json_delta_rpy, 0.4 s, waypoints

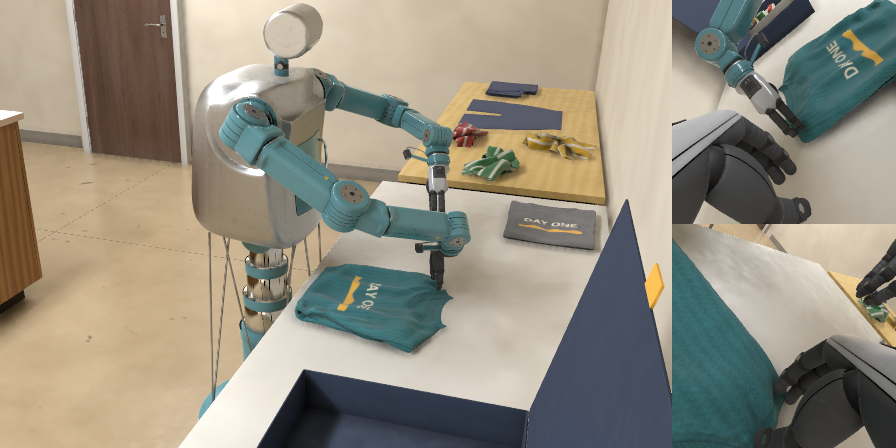R 505 -50 32, -1 3 -100, -31 95 3, 38, tips 15 20 124, 22 73 125, 4 73 126. L 454 141 138, 0 0 -100, -35 94 0, 26, tips 15 -26 124, 21 -67 126, 4 -68 125. Base. Camera 745 -1740 890, -27 88 -39, 95 30 1

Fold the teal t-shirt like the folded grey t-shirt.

{"right": {"position": {"x": -0.6, "y": 0.9, "z": -16.4}, "rotation": {"roll": 0.0, "pitch": 0.0, "yaw": 0.5}, "grip": 0.39, "thumb": {"thumb_x": -0.1, "thumb_y": 0.1, "thumb_z": -0.3}, "index": {"index_x": 0.0, "index_y": -0.2, "index_z": 0.3}, "middle": {"middle_x": 0.0, "middle_y": -0.8, "middle_z": 0.0}}, "left": {"grip": 0.28, "thumb": {"thumb_x": 0.2, "thumb_y": 0.3, "thumb_z": 0.2}, "index": {"index_x": 0.0, "index_y": -0.5, "index_z": -0.7}, "middle": {"middle_x": 0.0, "middle_y": -0.2, "middle_z": 0.1}}, "base": {"forward": -0.1, "left": -0.1, "turn_left": 0.0}}
